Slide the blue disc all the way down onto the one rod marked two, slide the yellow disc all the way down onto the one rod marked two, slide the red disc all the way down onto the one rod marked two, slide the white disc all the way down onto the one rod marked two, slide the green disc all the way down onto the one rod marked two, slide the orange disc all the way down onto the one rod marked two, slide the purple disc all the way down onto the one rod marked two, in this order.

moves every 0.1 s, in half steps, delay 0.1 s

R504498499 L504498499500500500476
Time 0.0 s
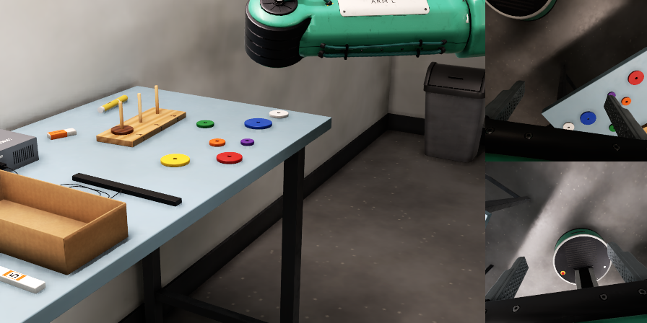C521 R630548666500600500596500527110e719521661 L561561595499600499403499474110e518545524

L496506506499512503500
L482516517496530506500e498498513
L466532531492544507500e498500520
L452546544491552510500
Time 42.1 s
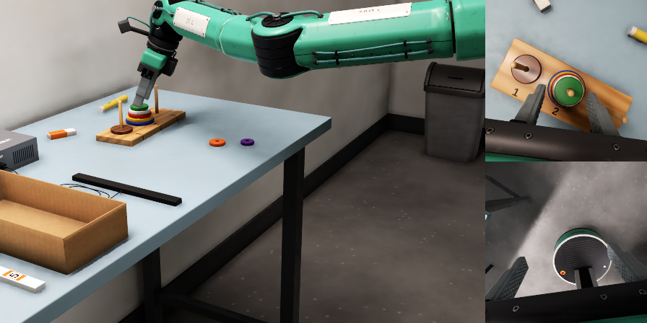C521 R630548666500600500596500527110e720521661 L450608635461592505513500599056e521559549

L596506441
L597510443
L597514443
L597516443
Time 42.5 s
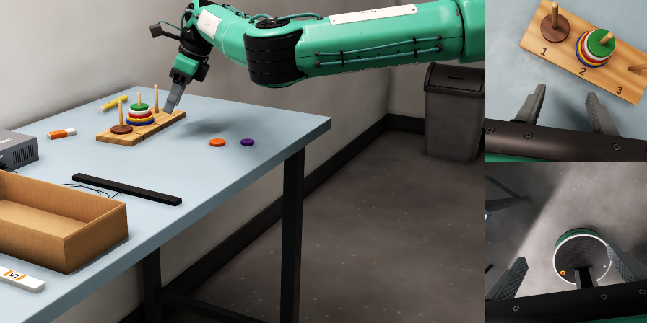C521 R630548666500600500596500527110e720521661 L470610622461592505513500599056e519555528

L592516443
L578518452
L556520466500500500500
L533516480
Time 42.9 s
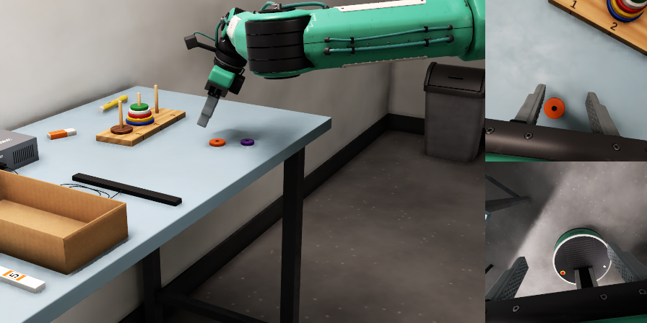C521 R630548666500600500596500527110e720521661 L487614611461592505513500599056e519548516

L514508493
hold
L504496499
hold
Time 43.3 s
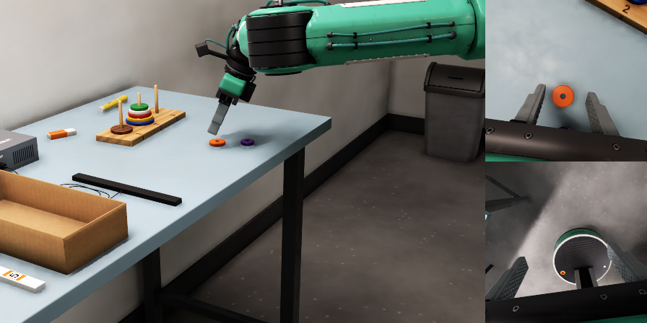C521 R630548666500600500596500527110e719521661 L490616610461592505513500599056e519548515

L503508497
L501528497
L501538497
L504530499
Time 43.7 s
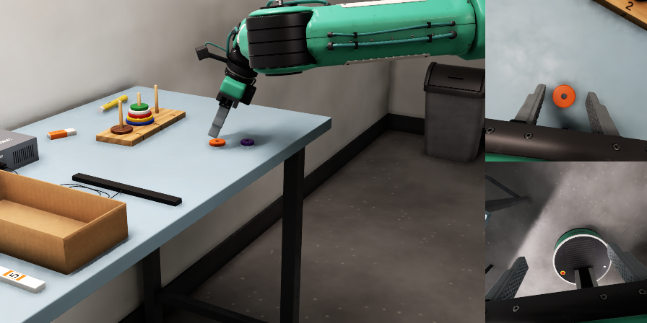C521 R630548666500600500596500527110e720521661 L490620610462592505513500599056e519549516

L504516499
hold
hold
hold
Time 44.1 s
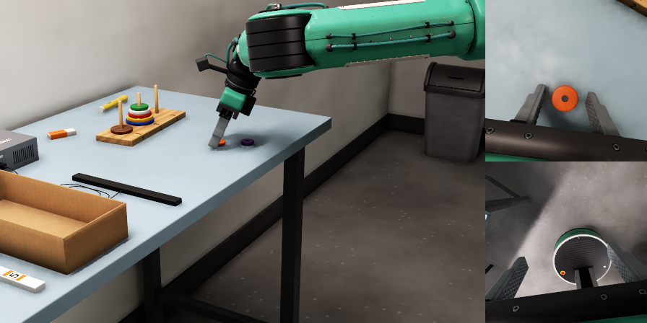C521 R630548666500600500596500527110e720521661 L490623610462592505513500599056e519550516

L501498497500500500468
hold
hold
hold
L502496499
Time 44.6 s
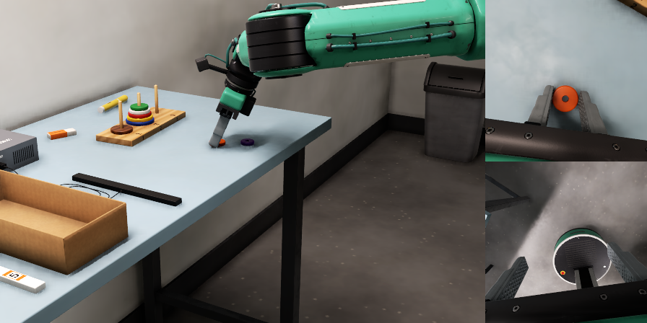C521 R630548666500600500596500527110e720521661 L490624609462592505513500599035e519550516

hold
L500486500
L499470503
L481454513
L454444526
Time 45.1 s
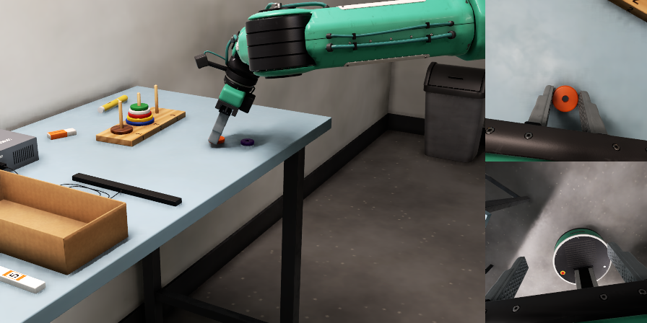C521 R630548666500600500596500527110e720521661 L489620610462592505513500599035e519549517

L437444539
L428448544e496520556
L425452547
L423452548
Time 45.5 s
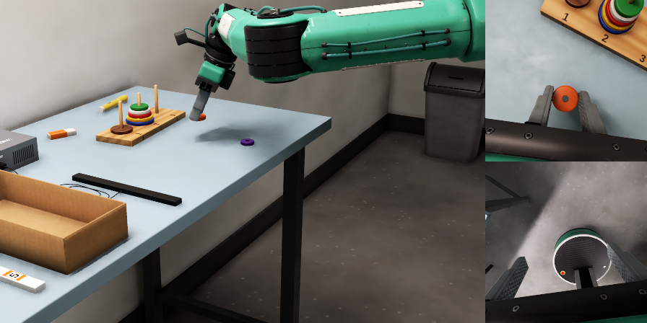C521 R630548666500600500596500527110e720521661 L475609619462592505513500599035e518553527

L425458547
L423462548
L422470548501500502500
L422480548
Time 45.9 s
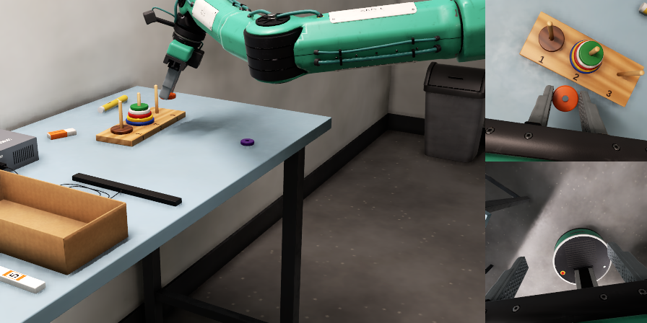C521 R630548666500600500596500527110e720521661 L457600630462593505513500599035e520557546

L433492540
L457502528
L477504512
L491502503
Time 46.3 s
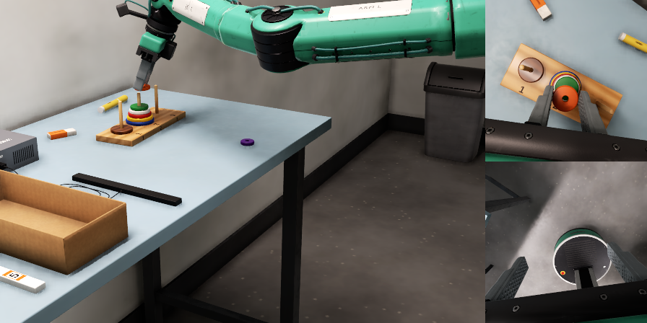C521 R630548666500600500596500527110e720521661 L445600638462592505513500599035e523556562

L499498498
hold
hold
L502502499
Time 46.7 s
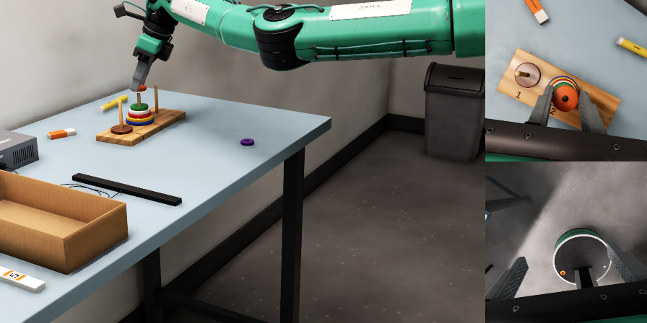C521 R630548666500600500596500527110e720521661 L444600638461592505513500599035e524556562

L502506499
L504512499
L504516499
L504524499
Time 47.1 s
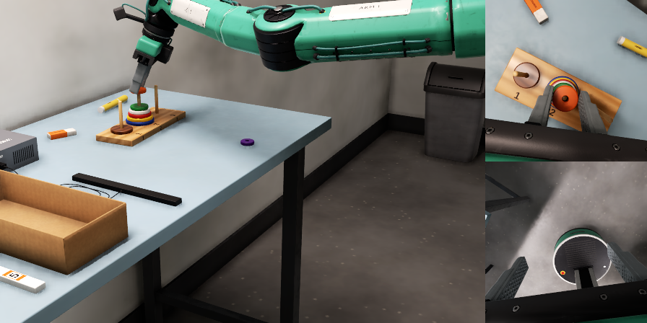C521 R630548666500600500596500527110e720521661 L444603639461592505513500599035e524557563

L504530499
L504526499
L503516497
L503504497
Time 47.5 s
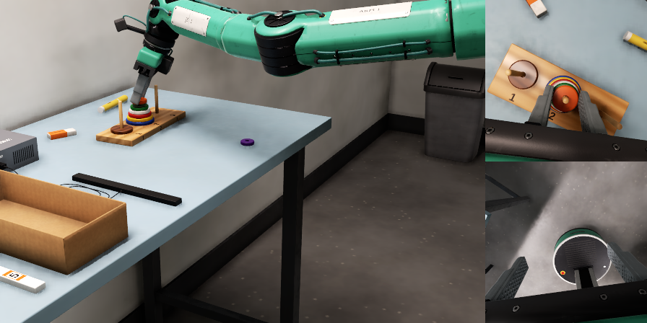C521 R630548666500600500596500527110e720521661 L444609639461592505513500599035e524560563

hold
hold
hold
L501496497500500500515
hold
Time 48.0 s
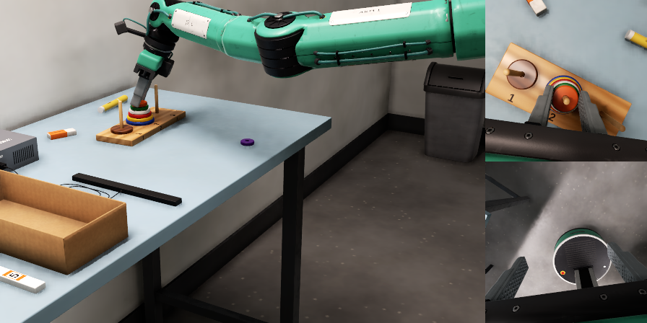C521 R630548666500600500596500527110e720521661 L444609639461592505513500599036e524560563

L504496499
hold
L511488494
L521474488
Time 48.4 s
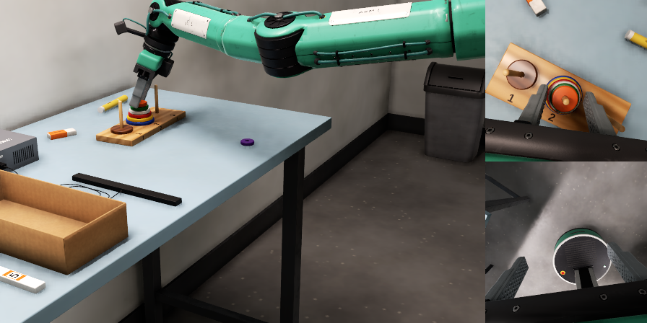C521 R630548666500600500596500527110e720521661 L444609639462592505513500599050e524559562

L545474478
L577486465
L598500458e481496403
L604506453
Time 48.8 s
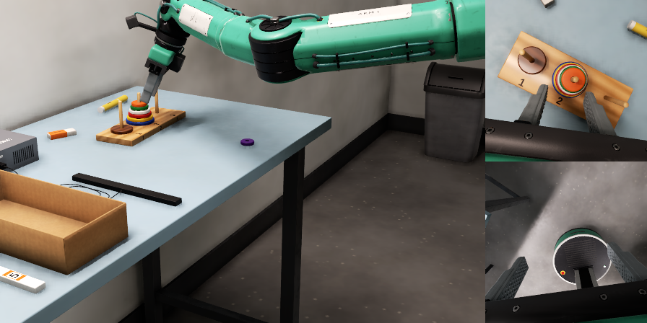C521 R630548666500600500596500527110e720521661 L456606633461592505513500599050e520559544

L608512452
L607514454
L605514455
L605514455
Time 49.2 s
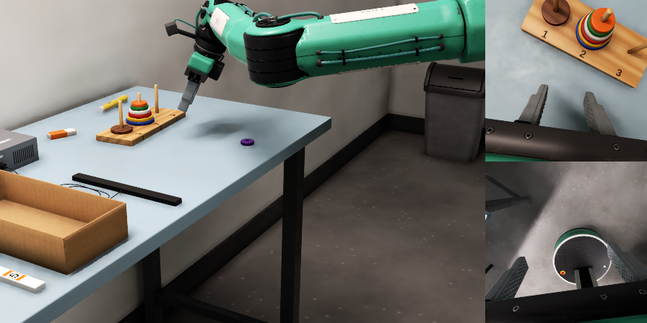C521 R630548666500600500596500527110e720521661 L478609623461592505513500599050e519554527

L605516455
L605518455
L588520461
L565522473
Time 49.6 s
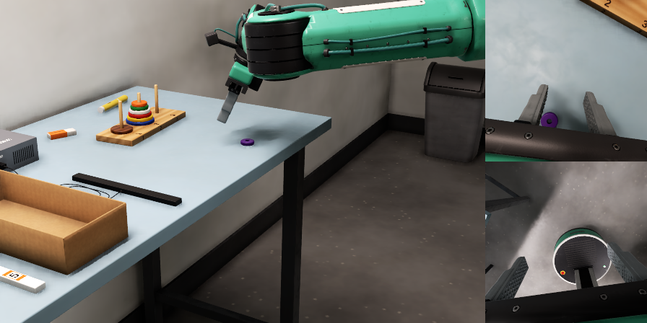C521 R630548666500600500596500527110e720521661 L500613614461592506513500599050e519549517

L537518485
L514508493
L505500496
hold
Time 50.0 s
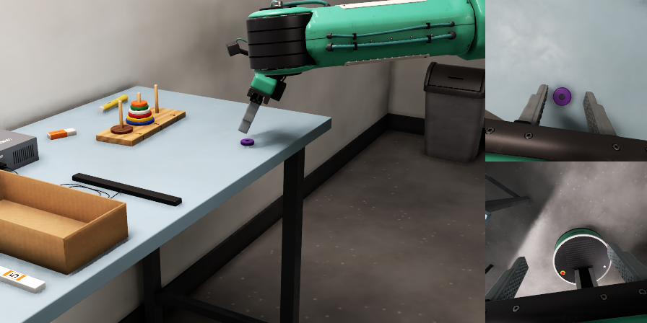C521 R630548666500600500596500527110e719521661 L506616611462592505513500599050e519549516

hold
L503518497
L505536496
L505536496
